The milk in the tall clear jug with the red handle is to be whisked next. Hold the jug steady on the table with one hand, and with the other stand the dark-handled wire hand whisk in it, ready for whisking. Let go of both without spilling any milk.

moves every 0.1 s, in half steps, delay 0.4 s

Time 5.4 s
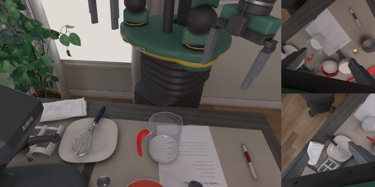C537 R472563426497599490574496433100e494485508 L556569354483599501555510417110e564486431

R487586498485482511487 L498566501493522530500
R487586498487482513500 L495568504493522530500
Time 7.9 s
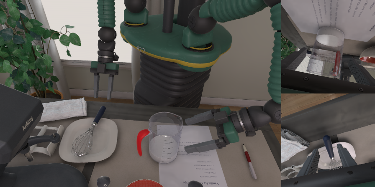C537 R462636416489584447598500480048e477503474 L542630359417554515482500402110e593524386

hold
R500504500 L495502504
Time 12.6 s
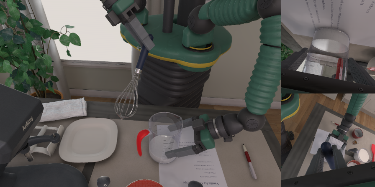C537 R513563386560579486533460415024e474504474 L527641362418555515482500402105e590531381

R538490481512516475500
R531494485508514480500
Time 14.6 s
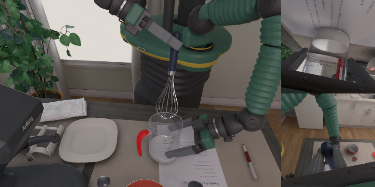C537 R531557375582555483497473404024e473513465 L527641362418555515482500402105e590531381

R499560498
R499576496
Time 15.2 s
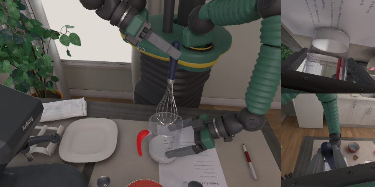C537 R531566374582554483498473404024e471515464 L527641362418555515482500402105e590531381

R505568520485500505500
R505554520485500505500e476512504
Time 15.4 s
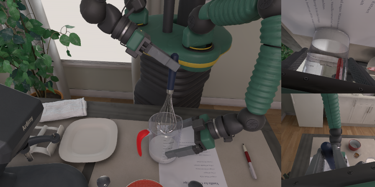C537 R531575373582555483497473404024e470518462 L527641362418555515482500402105e590531381

R504542518489500504500
R500532513492500503500
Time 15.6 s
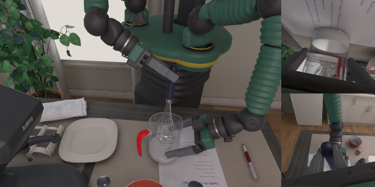C537 R531584374581555481498471404024e468520461 L527641362418555515482500402105e590531381

R501528510494500502500
R501522508
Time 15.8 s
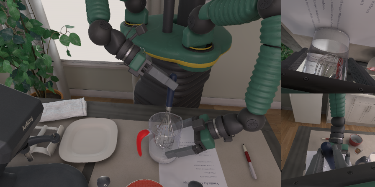C537 R531592375581555478498466406024e466521462 L527641362418555515482500402105e590531381

R502516506498500501500
R501508504
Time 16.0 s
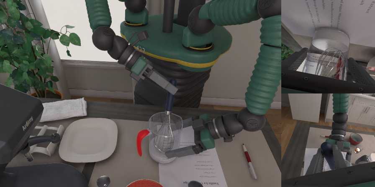C537 R532597377580555476498461408024e463523462 L527641362418555515482500402105e590531381

R501500504498500501500
hold
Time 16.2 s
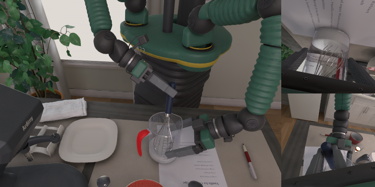C537 R532601377579555474499460409024e462524462 L527641362418555515482500402105e590531381

R499496503
hold
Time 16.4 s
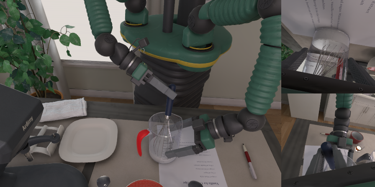C537 R532603378579555474499459409024e462525462 L527641362418555515482500402105e590531381

hold
hold
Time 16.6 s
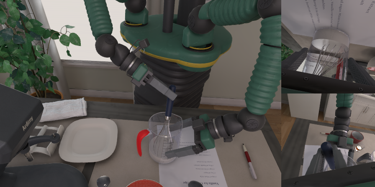C537 R532603378579555474499459409024e462525461 L527641362418555515482500402105e590531381

R500496500
hold
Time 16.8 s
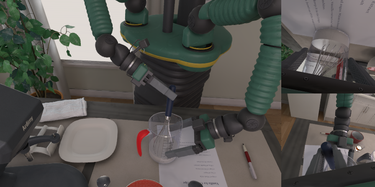C537 R532603378579555474499459409024e462525461 L527641362418555515482500402105e590531381

hold
hold
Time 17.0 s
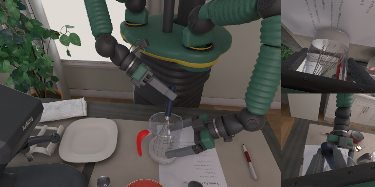C537 R532603378579555474499459409024e462525461 L527641362418555515482500402105e590531381

R499498503498500501527
hold
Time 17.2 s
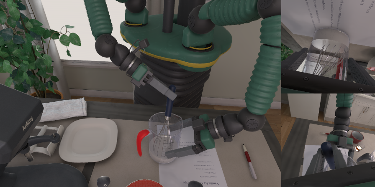C537 R532603378579555474499459409024e462525461 L527641362418555515482500402105e590531381

hold
R501496504
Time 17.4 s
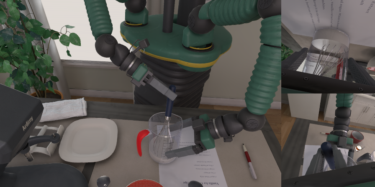C537 R532603378579555474499459409024e462525461 L527641362418555515482500402105e590531381

hold
hold
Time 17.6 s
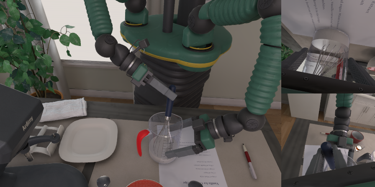C537 R532603377579555474499459409031e462525461 L527641362418555515482500402105e590531381

R496494506
R488488508
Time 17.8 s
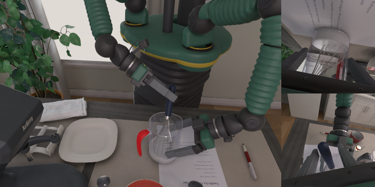C537 R532603377579555474499459409051e462525461 L527641362418555515482500402105e590531381

R477478512 L501496504500500500510
R462464517
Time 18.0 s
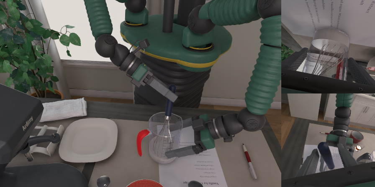C537 R532603377579555474499459409051e462525461 L527641362418555515482500402105e590531381

R448448522
R439432525
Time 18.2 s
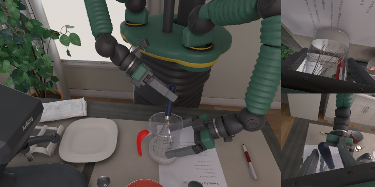C537 R531603377579555474499459409051e462525462 L527641362418555515482500402105e590531381

R443428524 L503494501
R452432521 L511488501
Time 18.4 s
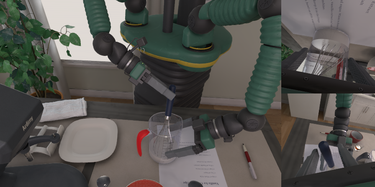C537 R529601378579555474499459409051e461524463 L527641362418555515482500402110e590531381

R467446515 L525480498
R480462509 L539470495
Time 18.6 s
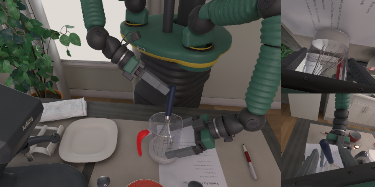C537 R524596380579555474499458409051e459520467 L528641362418555515482500402110e590531381

R492478507 L551456493
L558442491
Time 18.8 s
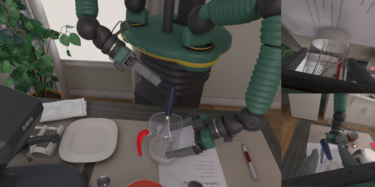C537 R517589382579555473499458409051e458516471 L528641362418555515482500402110e590531381

R499496504 L559438493
L549442496
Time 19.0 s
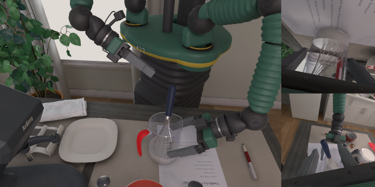C537 R513583384579556473499458409051e458513474 L530639361418555515482500402110e591529382

L533454497
L519468500
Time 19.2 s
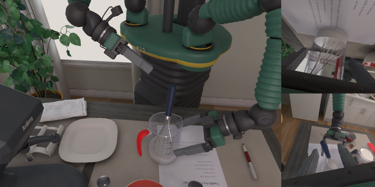C537 R512581384579556474499459409051e458512475 L535635360418555515482500402110e592526384

L511480501
hold
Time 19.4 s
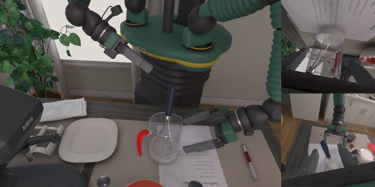C537 R512581384579555474499459409051e458512475 L542629359418555515482500402110e593522387

hold
hold
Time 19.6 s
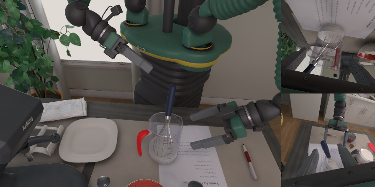C537 R512581384579555474499459409051e458512475 L546624358418555515482500402110e594519389

hold
hold
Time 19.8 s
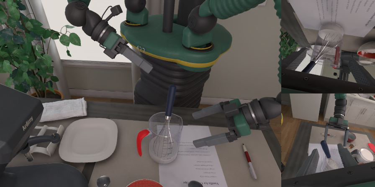C537 R512581384579555474499459409051e458512475 L547622358418555515482500402110e594518390

hold
hold
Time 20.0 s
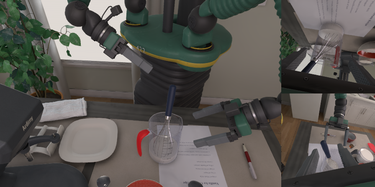C537 R512581384579555474499459409051e458512475 L547622358418555515482500402110e594518390

hold
hold
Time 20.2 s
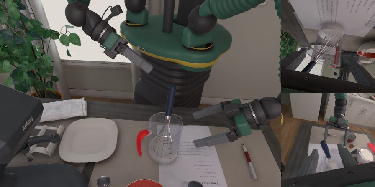C537 R512581384579555474499459409051e458512475 L547622358418555515482500402110e594518390

hold
hold
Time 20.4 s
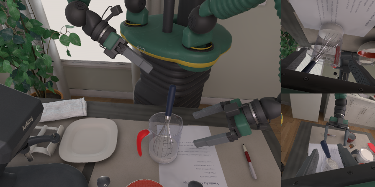C537 R512581384579555474499459409051e458512475 L547622358418555515482500402110e594518390

hold
hold
